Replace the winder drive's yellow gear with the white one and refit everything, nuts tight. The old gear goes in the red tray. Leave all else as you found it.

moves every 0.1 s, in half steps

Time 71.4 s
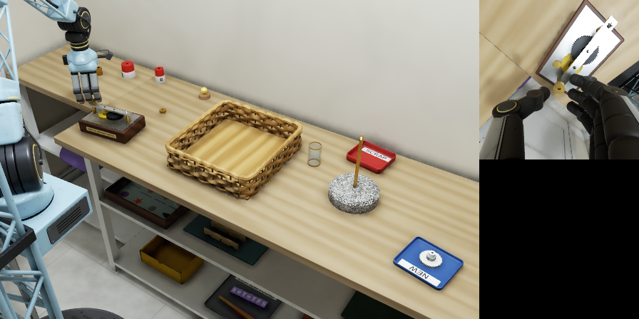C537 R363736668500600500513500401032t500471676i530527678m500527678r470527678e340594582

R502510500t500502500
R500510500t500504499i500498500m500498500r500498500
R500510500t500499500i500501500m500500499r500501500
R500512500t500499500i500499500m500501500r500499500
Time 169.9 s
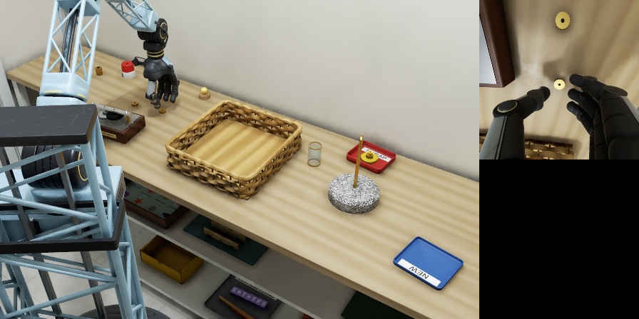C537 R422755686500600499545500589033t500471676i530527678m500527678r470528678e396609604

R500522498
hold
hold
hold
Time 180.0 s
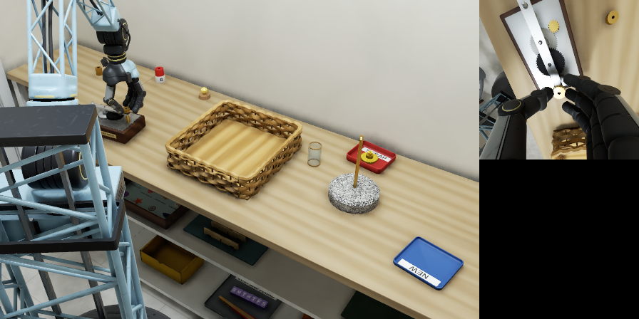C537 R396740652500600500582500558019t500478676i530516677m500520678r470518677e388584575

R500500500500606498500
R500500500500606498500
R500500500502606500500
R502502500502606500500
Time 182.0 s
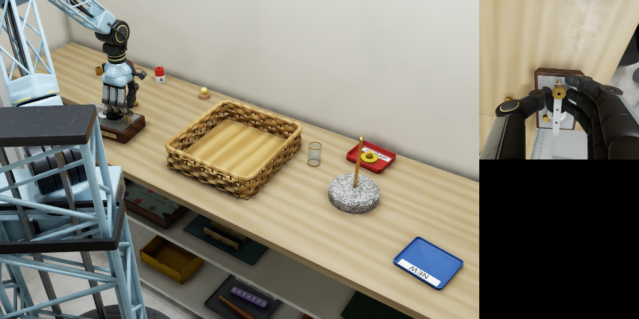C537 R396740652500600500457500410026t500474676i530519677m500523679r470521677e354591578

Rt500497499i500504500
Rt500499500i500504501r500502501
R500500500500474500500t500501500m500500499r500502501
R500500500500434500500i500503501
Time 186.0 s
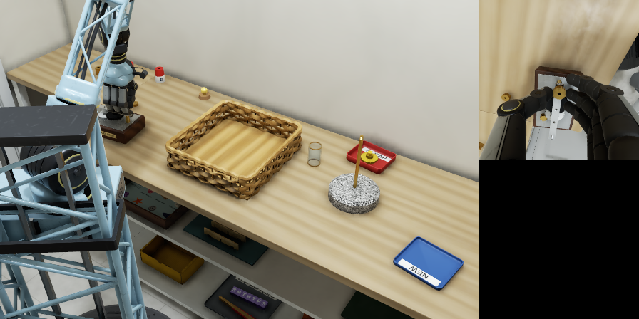C537 R396740652500600500464500407022t500477676i530521678m500522678r470521678e428592573

R500500500500498500500t500501500i500496500m500501500r500495500
Rt500503499i500501500m500499500r500499500
Rt500505498i500500499m500497499r500499500
R500502498500514500500t500508497i500499499m500495498r500499499
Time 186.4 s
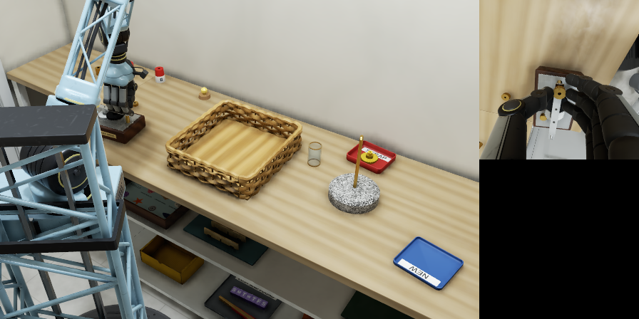C537 R397740652500600500464500407020t500478676i530519677m500522678r470518678e429592573

R500502498500550500500t500509496i500497499m500494498r500498498
R500500498500586500500i500497499m500494498r500497498
R498500500500606500500t500509497r500498499
R498500498500610500500
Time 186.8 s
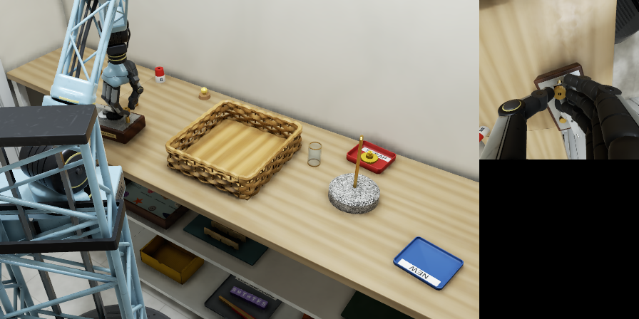C537 R397740652500600500424500435019t500479675i530517677m500522678r470516676e421590573

R498500500500610500500i500499500
R498500500500610500500m500493498
R498500500500608500500
R498500500500606500500
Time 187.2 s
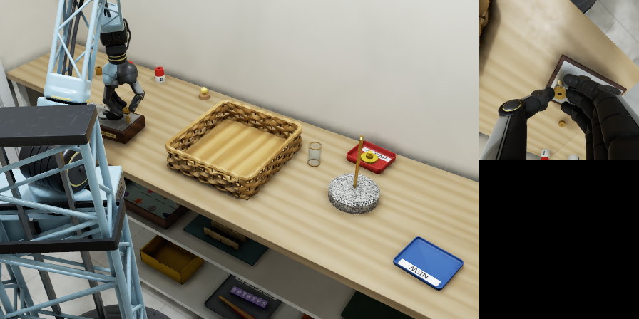C537 R397740652500600500401500514019t500479675i530516676m500522678r470515676e412587574

R498500500500604500500
R500500502500604500500
R500500502500604500500
R500500502500604500500
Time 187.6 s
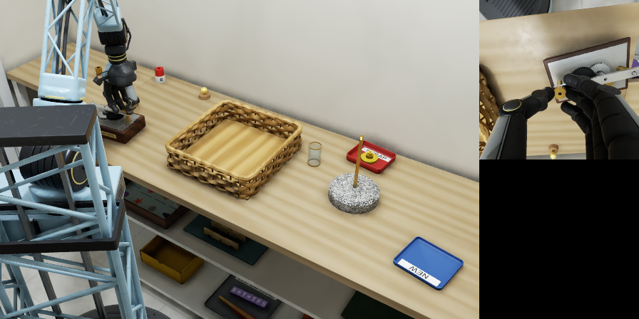C537 R396740651500600500435500576019t500480676i530516676m500522678r470515676e403585574

R500500502500604498500e466496501
R500500502500604498500
R500500502502604500500
R502500502502604500500
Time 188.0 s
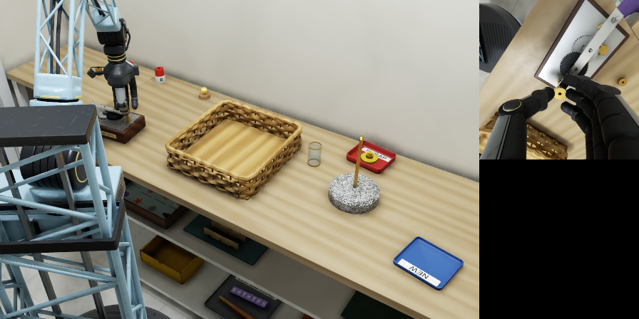C537 R396740651500600500501500600019t500480676i530516676m500522678r470515676e396585575

R502500502500604500500
R502500502500604500500
R502500502500604498500
R504500502500604498500
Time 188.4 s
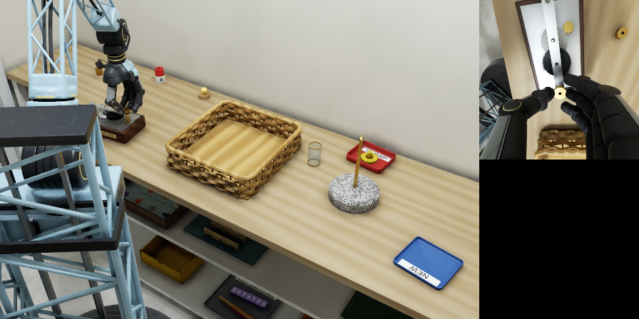C537 R396740652500600500567500574019t500480676i530516676m500522678r470515676e388585575

R504500502500604498500
R504500500502604500500
R504500500502604500500
R504500500500604500500t500508497
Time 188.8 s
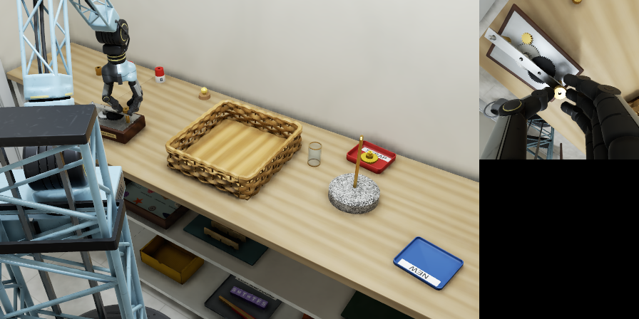C537 R396740652500600500599500512019t500479676i530516676m500522678r470515676e381585576

R504500500500604498500
R504500498500604498500
R504500498500604500500
R504500498500606500500
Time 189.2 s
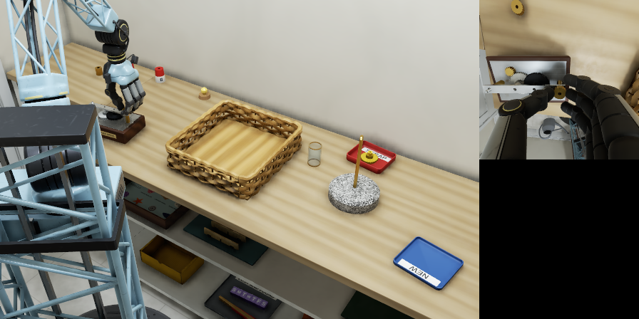C537 R396740652500600500582500443019t500479676i530516676m500522678r470515676e372586577

R504500498500606500500
R502500496500608498500
R502500498500608498500
R502500498500608500500
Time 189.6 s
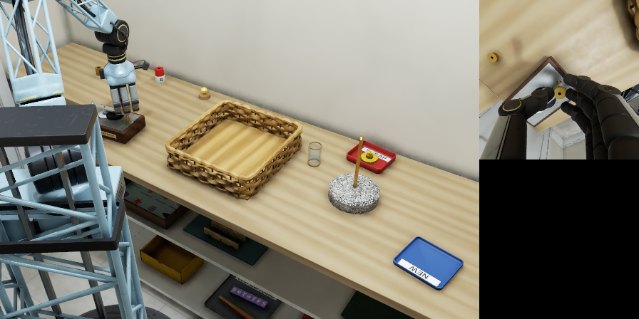C537 R396740652500600500530500405019t500479676i530516676m500522678r470515676e363588577

R502500496500608500500e455514506
R502500496500600500500t500505499m500496499
R500500498500576500500t500501500m500499500e449520506
R500500498500546500500t500499500i500501500m500501500r500501500e451522506
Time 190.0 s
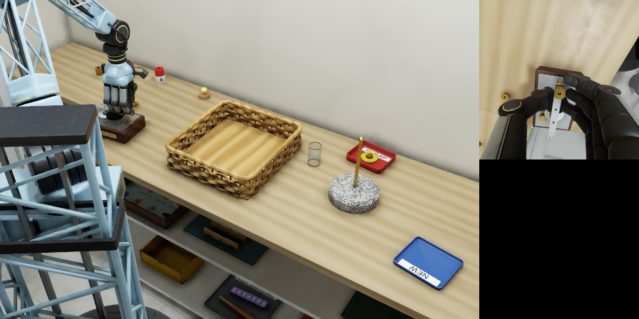C537 R396740652500600500465500406020t500478676i530516676m500522678r470515676e354592579

R500500498500520500500
Rt500499499i500502500m500501499r500502500
Ri500502500m500502500r500502500
Rt500496499i500505500m500504500r500505500
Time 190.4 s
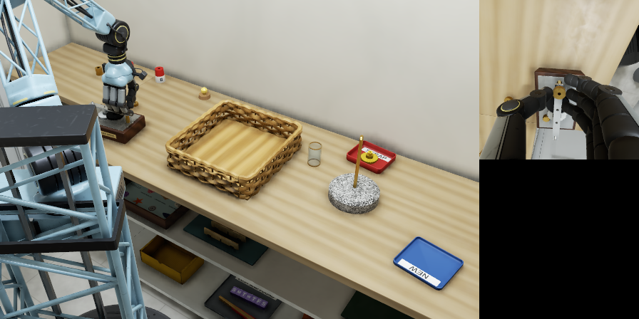C537 R397740652500600500457500410023t500477676i530517676m500523678r470516676e350593579

Rt500495500i500506501r500507501
R500500500t500495500i500506501m500502500r500507501
R500500500500498500500t500497500r500505501
R500500500498466500500t500499500i500503501m500499500r500503501
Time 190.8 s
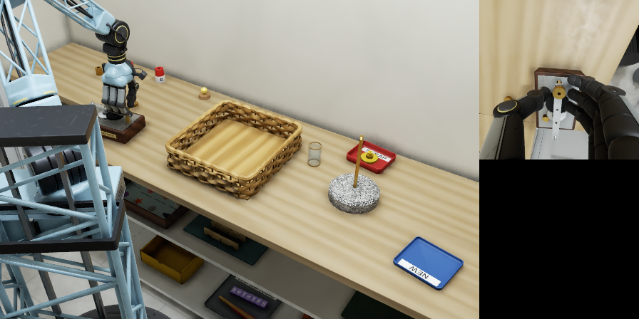C537 R396740652500600500458500409031t500472676i530524677m500526678r470524677e350593579

R500500500498426500500r500502501
R500500502500400500500
R500500500500392500500
R500500500500392500500
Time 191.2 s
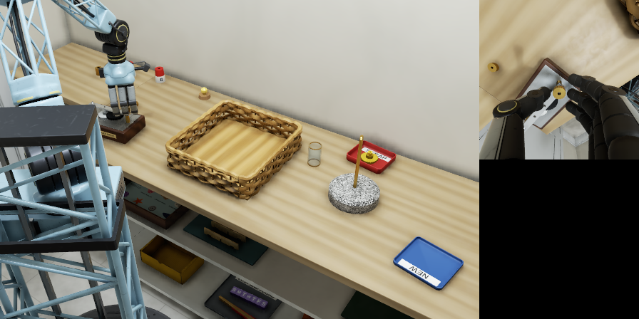C537 R396740652501600500526500403030t500472676i530525678m500525678r470525678e358590578

R500500500500392500500
R500500500500392500500
R500500500500392500500
R500500500500394500500
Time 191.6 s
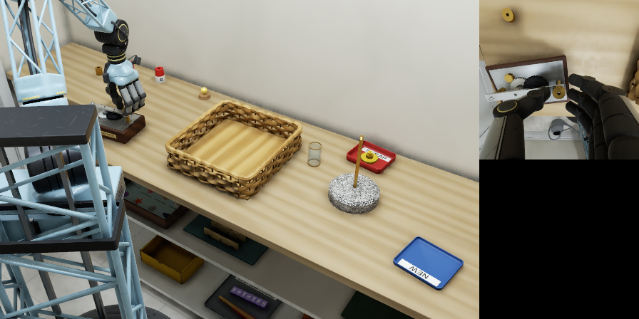C537 R396740652501600500580499439030t500472676i530525678m500525678r470525678e368587577

R500500500500396502500
R500500498498396502500
R500502500498396500500
R500500500500396500500
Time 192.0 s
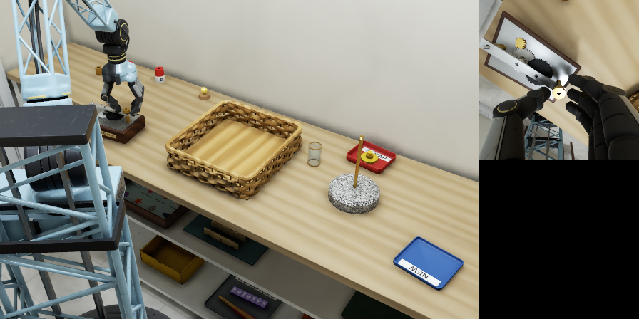C537 R396740652501600500599499517030t500472676i530525678m500525678r470525678e376586576

R500500500500398500500
R502500498500398500500
R500500500500398500500
R500500500500398502500
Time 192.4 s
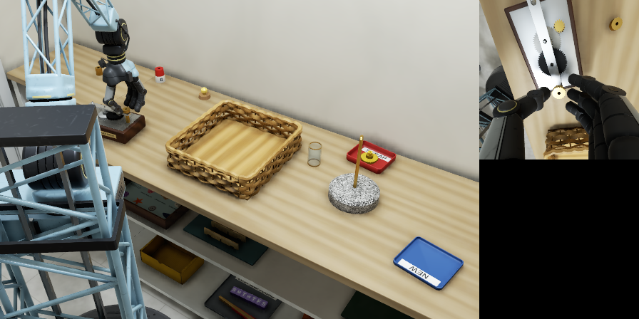C537 R396740652501600500563499578030t500472676i530525678m500525678r470525678e384585575

R500500500498398502500
R500502500498396500500
R500500500500396500500
R500500500500398500500
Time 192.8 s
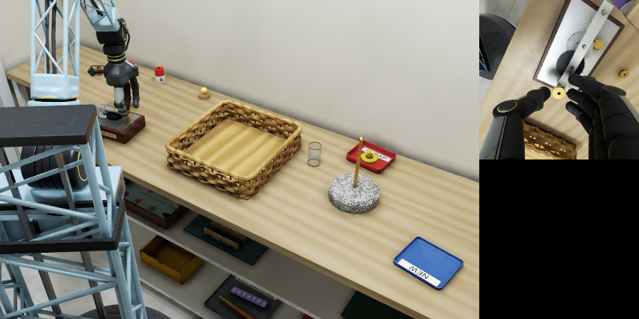C537 R396740652501600500495500600030t500472676i530525678m500525678r470525678e392585575

R502500500500398500500
R500502500500398500500
R500500498500398500500
R500500500498398500500
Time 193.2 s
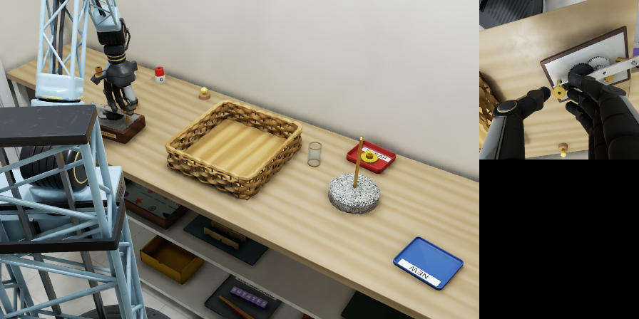C537 R396740652501600500431500572030t500472676i530525678m500525678r470525678e399585574

R500500500498396500500
R500502500498396502500
R500500498500396502500
R500500500500394500500
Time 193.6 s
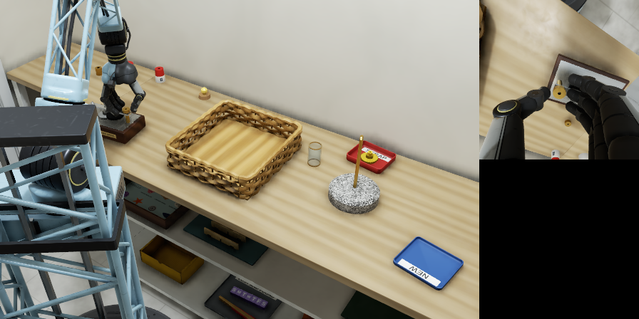C537 R396740652500600500400500508030t500472676i530525678m500525678r470525678e407586574

R500500500500394500500
R500502500500394500500
R502502500500392500500
R500500500500392500500
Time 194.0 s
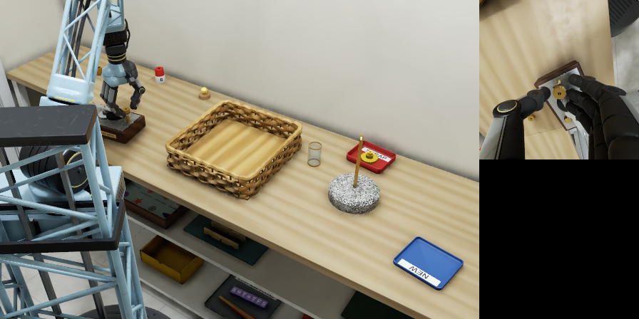C537 R396740652501600500422501437030t500472676i530525678m500525678r470525678e416588574

R500500500500396500500t500501500i500498500m500498500r500498500
R500500500500420500500t500505500i500495500m500495500r500495500
R500500500500446500500m500495500
R500500500500474500500i500495500m500495500r500495500
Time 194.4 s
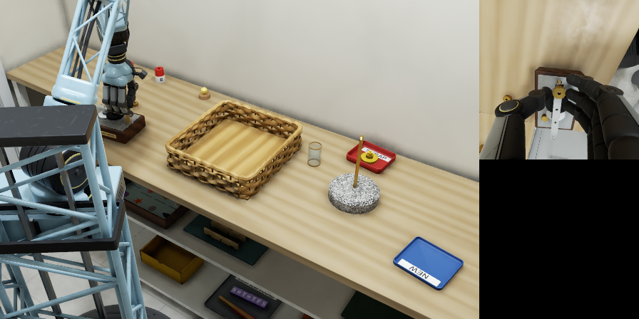C537 R396740652501600500460500408024t500475676i530522678m500522678r470522678e424591573

Rt500504500i500495500m500498500r500495500
Rt500504500m500500499
Rt500504500
Rt500501499i500500499m500497499r500500499
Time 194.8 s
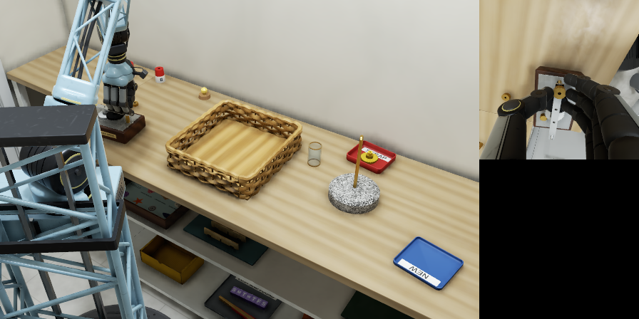C537 R397740652501600500464500407021t500478676i530517678m500523678r470517678e424591573

R500502500500522500500t500504498i500499499m500494499r500499499
R500502498500562500500t500506498i500497499m500493499r500497499
R498500500500594500500t500507497
R498500500500606500500t500507498m500493498
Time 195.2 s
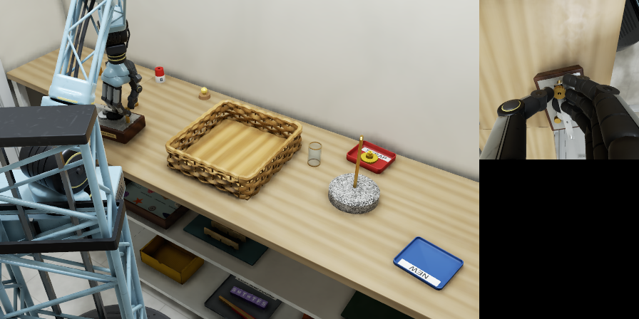C537 R396740652501600500426500432019t500479675i530515677m500521678r470515677e419589573

R500500500500608500500i500498500r500498500
R500500500500608500500m500493498
R500500500500608500500t500507498
R500500500500606500500m500492498
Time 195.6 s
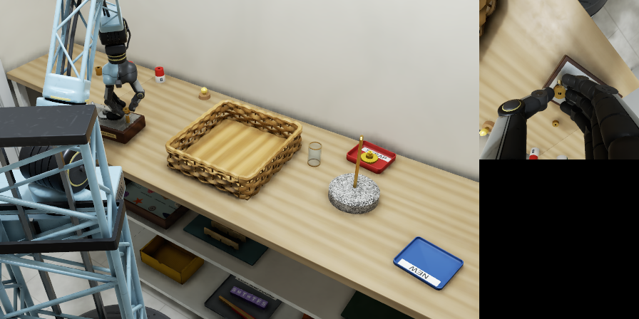C537 R397740652500600500400500492019t500479675i530513677m500522678r470513677e410587574

R498500500500604500500
R498502502500604500500
R500500502500604500500
R500500502500604500500
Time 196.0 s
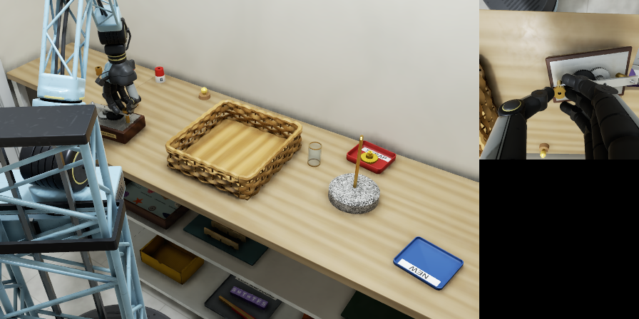C537 R396740652500600500426500567019t500479675i530513677m500521679r470513677e402585574

R500502502500602498500
R500502502500602498500
R500500502502602500500
R502500500502604500500
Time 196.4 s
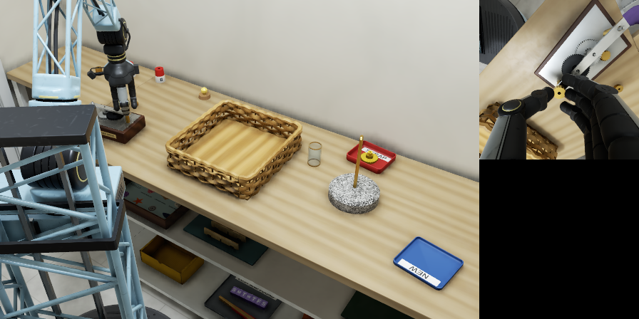C537 R396740652500600500489500599019t500479676i530513677m500521679r470513677e394585575

R502502500500604500500
R502502502500604500500
R502502502500602500500e470500503
R502502500500602498500
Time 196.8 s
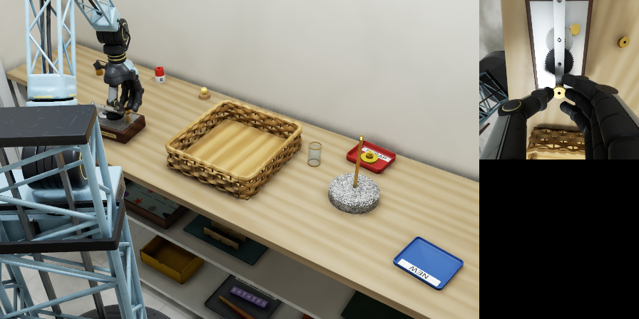C537 R396740652500600500557500582019t500479676i530513677m500521679r470513677e387585575

R502502500500602498500
R502502500500604498500
R502502500500604500500
R502502500500604500500
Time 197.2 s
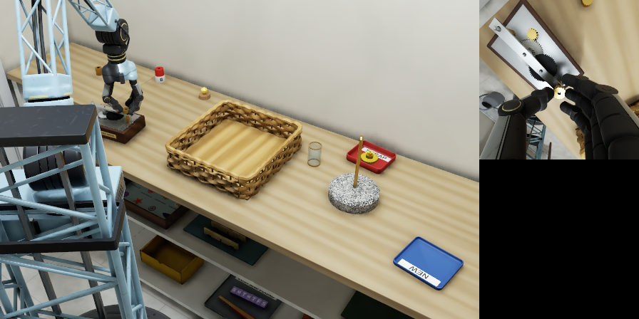C537 R396740652500600500597500524019t500479676i530513677m500521679r470513677e379585576

R502500500500602500500
R502500498500604498500
R502502498500606498500t500508498i500499500m500492498r500499500
R502502498500608498500
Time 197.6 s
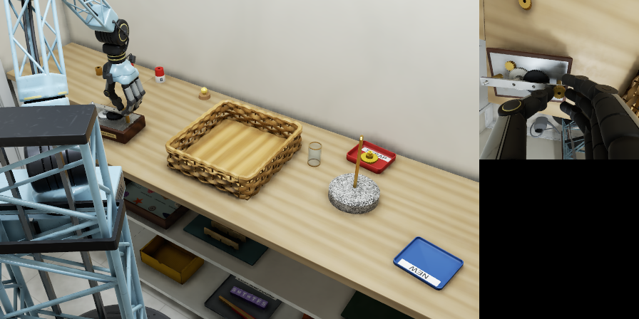C537 R396740652500600500588500453019t500479676i530513677m500521679r470513677e371587577

R502502500500608500500
R502502498500608500500t500509497
R500502498500606500500t500508497
R500502498500606498500t500507498
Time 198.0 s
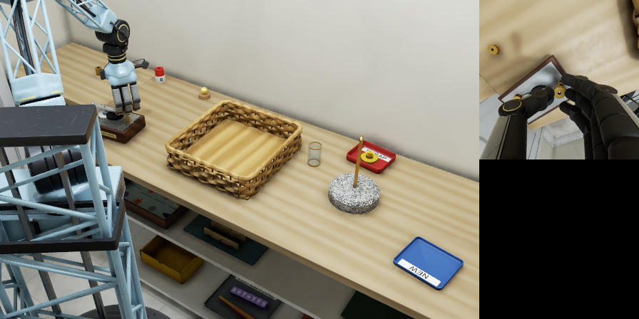C537 R396740652500600500541500409018t500479676i530512677m500521679r470512677e362589578

R500502498500608498500m500493498r500501500
R500502498500608500500t500505498i500501500
R500502498500590500500t500503499m500497499
R500502498500562500500t500500499i500501500m500501500r500499500e451522508
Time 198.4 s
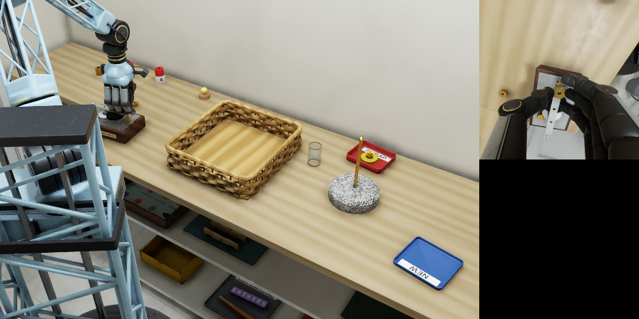C537 R396740652500600500466500406019t500478676i530513677m500521679r470513677e351593579

R500502500500534500500t500499500r500501500
Ri500501500m500501500
Rt500499500m500501500r500502500
Rt500498500i500503500m500502500r500503500
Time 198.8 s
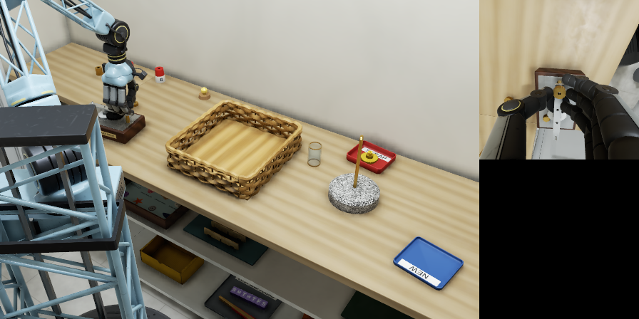C537 R396740652500600500456500410022t500477676i530514677m500523679r470514677e347595580

Rt500494500i500507500m500505499r500507500
Rt500492500i500510501r500510501
Rt500495500i500509501m500502499r500509501
Rt500499500i500506501
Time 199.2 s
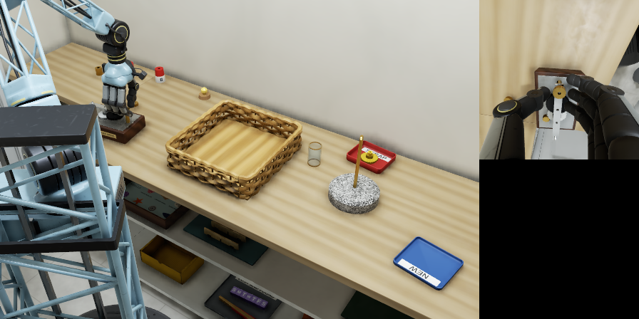C537 R396740652500600500457500410032t500471676i530522678m500527678r470522678e347595580

R500500500500488500500m500499500
R500500500500450500500i500502500r500502500
R500500498498414500500
R502500500500396500500i500501500
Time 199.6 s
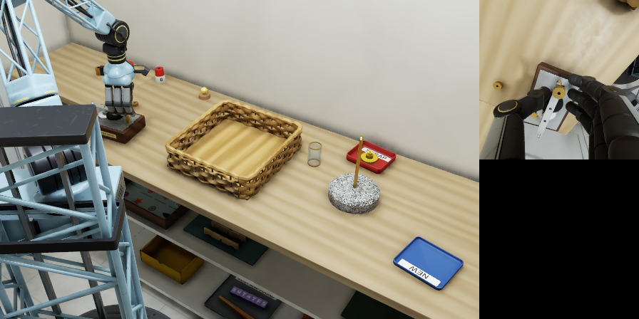C537 R396740652500600500495500400031t500472676i530525678m500526678r470525678e351593579

R500500500500392500500
R500500500500392500500
R500498500500392500500
R500500500500392500500
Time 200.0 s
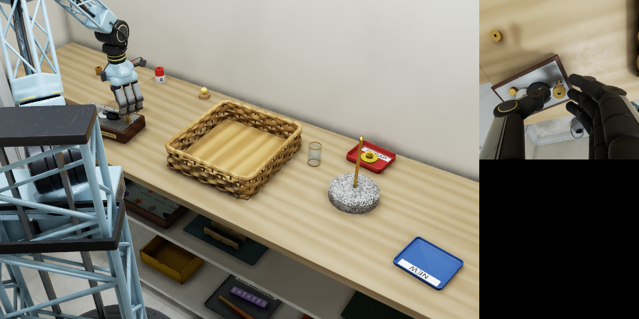C537 R396740652500600500565500424031t500472676i530525678m500526678r470526678e362589578

R500500500500392500500
R500500498498392500500
R502500500498392500500
R502500500500394502500
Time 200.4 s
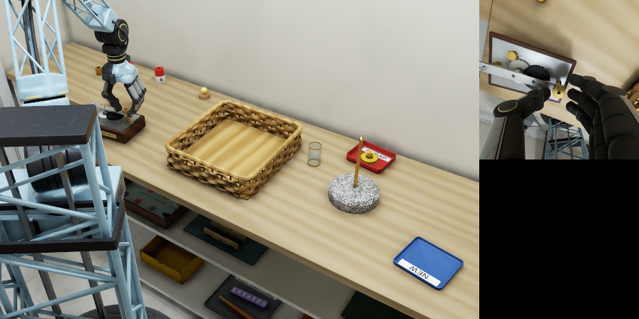C537 R396740652501600500598499480031t500472676i530525678m500526678r470526678e371586577

R500500500500396502500
R500500500500396500500
R500500500500396500500
R500500500500398500500
